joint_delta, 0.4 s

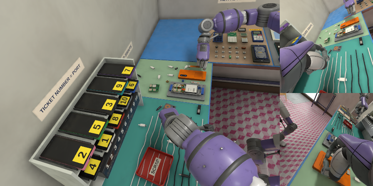R joints 97 77 -69 94 122 -75 -78, 449 -326 50, 0 4 -100, 5 100 4, 2, tips 17 33 107, 19 57 109, 6 44 63, -10 42 56. L joints 135 54 -104 97 117 -45 -30, 561 137 131, 5 -11 -99, -45 88 -12, 0, tips 33 -78 94, 29 -110 122, 5 -40 64, -10 -37 59. Torso joints 335. Base. Camera 500 504 719, 28 -64 -71, -96 -25 -15

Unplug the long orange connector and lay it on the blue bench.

R462522511396526450377498t501508496i501492495m500500500r500500500 L500500500499500500500500t500499500i500500500m500500500r500500500 B500500500
